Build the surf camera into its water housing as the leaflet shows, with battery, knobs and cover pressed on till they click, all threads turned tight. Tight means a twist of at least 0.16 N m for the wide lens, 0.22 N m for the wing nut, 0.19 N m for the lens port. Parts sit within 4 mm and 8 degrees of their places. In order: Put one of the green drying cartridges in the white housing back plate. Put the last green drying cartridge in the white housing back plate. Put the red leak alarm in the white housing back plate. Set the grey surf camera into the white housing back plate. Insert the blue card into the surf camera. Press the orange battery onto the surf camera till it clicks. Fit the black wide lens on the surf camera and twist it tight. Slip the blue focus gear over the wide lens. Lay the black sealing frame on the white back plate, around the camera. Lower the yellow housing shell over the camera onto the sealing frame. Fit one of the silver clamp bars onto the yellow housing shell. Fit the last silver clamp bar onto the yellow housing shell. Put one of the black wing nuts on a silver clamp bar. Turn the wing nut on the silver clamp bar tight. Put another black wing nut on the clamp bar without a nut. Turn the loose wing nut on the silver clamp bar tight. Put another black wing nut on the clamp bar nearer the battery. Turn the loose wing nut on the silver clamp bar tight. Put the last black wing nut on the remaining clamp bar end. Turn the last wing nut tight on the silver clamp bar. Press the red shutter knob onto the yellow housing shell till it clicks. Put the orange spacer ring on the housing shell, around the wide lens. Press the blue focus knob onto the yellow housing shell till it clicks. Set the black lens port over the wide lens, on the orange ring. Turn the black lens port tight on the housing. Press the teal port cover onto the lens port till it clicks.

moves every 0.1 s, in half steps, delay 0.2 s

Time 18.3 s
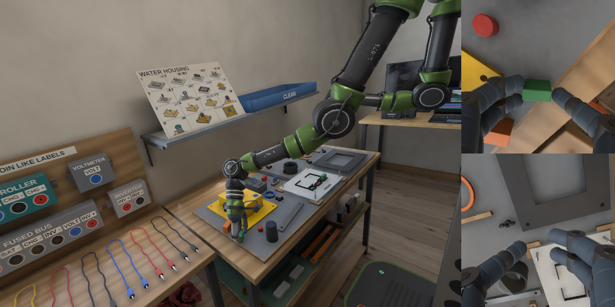C520 R608601531500600500552500415024t500479645i512520647m488520646e690549469 L487634407500600502472502404027t500522645i512478647m488478647e568540405

Lt500499500i500501500m500501500
Lt500494498i500505499m500504499
Lt500489496i500508498m500506498
Li500508497
Li500509497m500507498
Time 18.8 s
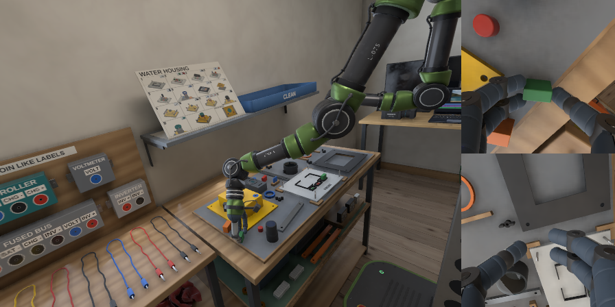C520 R608601531500600500552500415024t500479645i512520647m488520646e690549469 L487634407500600502472502404024t500521646i512479647m488480647e568540405

L503492500i500510497
L504484501t500491497
L517466511500502500500i500511497m500503499
L535444524500506500500
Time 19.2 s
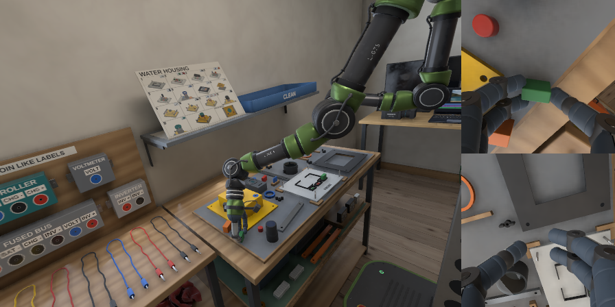C520 R608601531500600500552500415024t500479645i512520647m488520646e690549469 L487634407500600502472502404021t500520645i512479647m488484646e568540405

L568434548500514500500t500490497
L601436569500518500500i500512496m500503499
L625454587501522499500t500489496i500513495m500504498
L637472594501524499500t500488496i500514495m500505498
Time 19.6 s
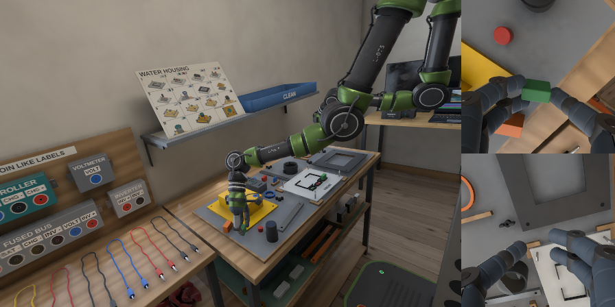C520 R607601531500600500552500415024t500479645i512520647m488520646e690549469 L493626411500600502468502405021t500519645i512478647m488484646e581545404

L642488599501526499500
L643496600501526499500
L643500600501526499500t500489496m500503499
L643500600501526499500
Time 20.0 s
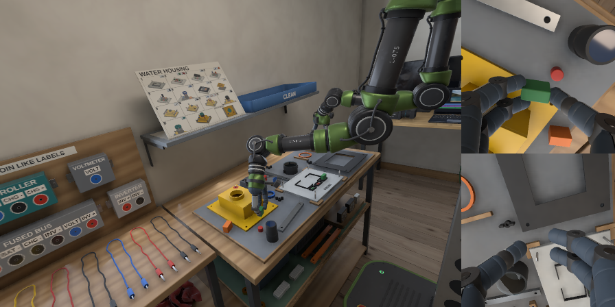C520 R608601531500600500552500415024t500479645i512520647m488520646e690549469 L514621427501600502456502410020t500519645i512478647m488485645e598548401

L643500600501526499500
L643500600503528497500
L643502600503528497500
L644502602503526497500
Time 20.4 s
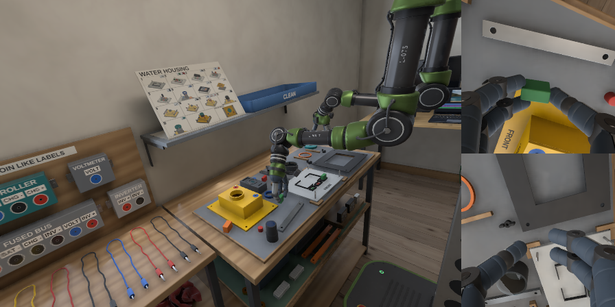C520 R608601531500600500552500415024t500479645i512520647m488520646e690549470 L536621443501600502444502417020t500519645i512478647m488485645e607549397

L642508599503526497500
L636516596501524499500
L619526582501522499500
L596530568501518499500
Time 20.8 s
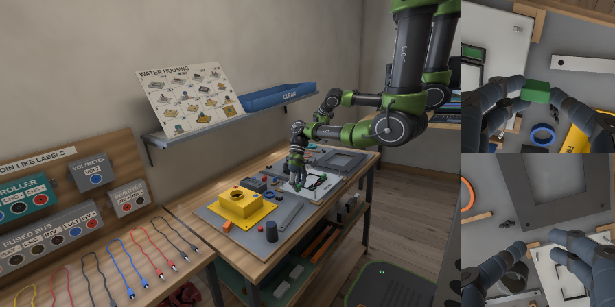C520 R608601531500600500552500415024t500479645i512520647m488520646e690549470 L559622459502600503432503427020t500519645i512478647m488485645e608549396

L565524542
L535514524
hold
hold
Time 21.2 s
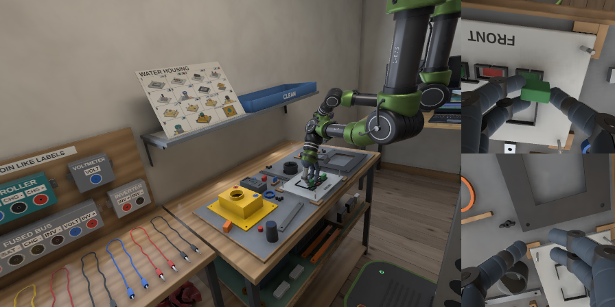C520 R608601531500600500552500415024t500479645i512520647m488520646e690549470 L573626470502600502426503433020t500519645i512478647m488485645e607549400

hold
L501498499501500499500
Li500515495
hold
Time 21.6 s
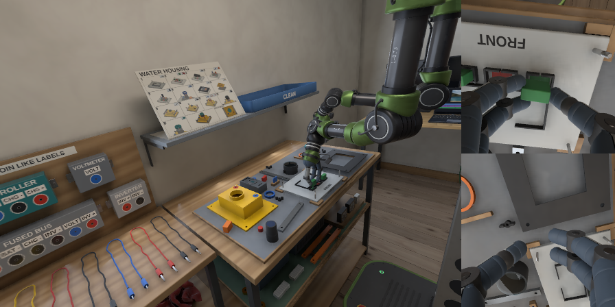C520 R608601531500600500552500415024t500479645i512520647m488520646e690549469 L574627471503600503425504433020t500519645i512478647m488485645e607549400

L501500499
L500502497500498500500
L499504496500494500500
L496506496501492499500
L497506494501492499500
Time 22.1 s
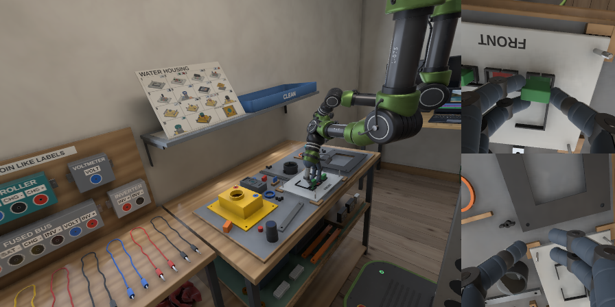C520 R608601531500600500552500415024t500479645i512520647m488520646e690549469 L574627470503600503426505433020t500519645i512478647m488485645e607549400

L499508496
L500510497
L501514499i500516495m500502500
L501514499
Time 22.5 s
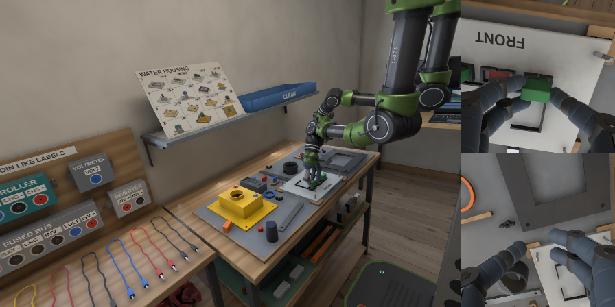C520 R608601531500600500552500415024t500479645i512520647m488520646e690549470 L573628470504600504429505430020t500519645i512478647m488485645e606549400

L501512499
L500508500
L501506499
L501506499
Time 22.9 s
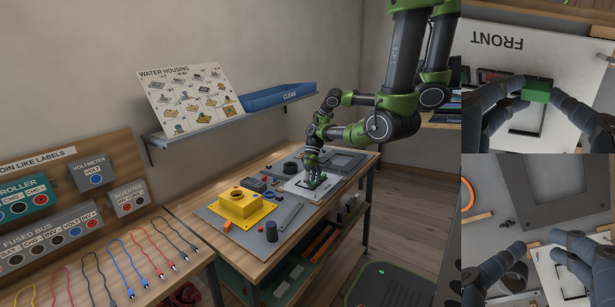C520 R608601531500600500552500415024t500479645i512520647m488520646e690549469 L573631470504600504429505430020t500519645i512478647m488485646e606549401

hold
hold
hold
L501500499t500493498i500511497m500501500
R501498499 L501498499t500498500i500503500
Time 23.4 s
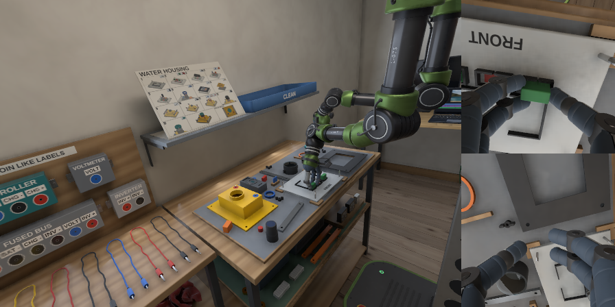C520 R608601531500600500552500415024t500479645i512520647m488520646e690549470 L573631470504600504429505430020t500519645i512478647m488485646e606549401

L501496499t500501500i500499500m500499500
L501492499t500502500i500498500m500497500
L501474499t500503500i500497500m500496500
L497454503500504500500t500505500i500495499m500492500
L475442520500522500500t500514500i500488499m500483500
L448444544500546500500i500491499
